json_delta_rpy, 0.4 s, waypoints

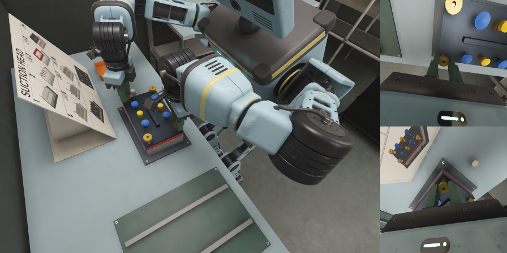R 540 -93 94, 0 0 -100, -63 -78 0, 23. L 439 94 93, 0 1 -100, -7 -100 -1, 23. Base. Camera 627 440 589, -34 -50 -79, -86 50 6

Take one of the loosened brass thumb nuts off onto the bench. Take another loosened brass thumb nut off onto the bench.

{"right": {"position": {"x": 0.8, "y": -3.5, "z": 9.1}, "rotation": {"roll": 0.0, "pitch": 0.0, "yaw": 1.7}, "grip": 0.17}, "left": {"position": {"x": -0.8, "y": 2.6, "z": 8.6}, "rotation": {"roll": 0.0, "pitch": 0.0, "yaw": -0.1}, "grip": 0.16}, "base": {"forward": 0.0, "left": -0.1, "turn_left": 0.0}}
